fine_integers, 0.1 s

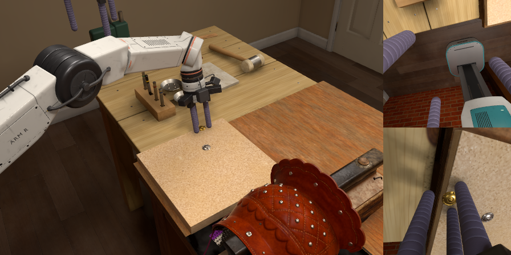R 765 -47 37, 0 -20 -98, 86 -49 10, 36. L 569 129 359, 0 0 -100, 0 -100 0, 116. Camera 310 -824 740, 38 69 -62, 85 -52 -6
76519,-4701,3674,25731,14795,-1508,3576,56856,12867,35865,-31403,-10,24,11600

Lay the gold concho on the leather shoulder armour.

76606,-4407,3417,25311,14533,-1845,2042,56882,12967,35848,-31405,-19,12,11600
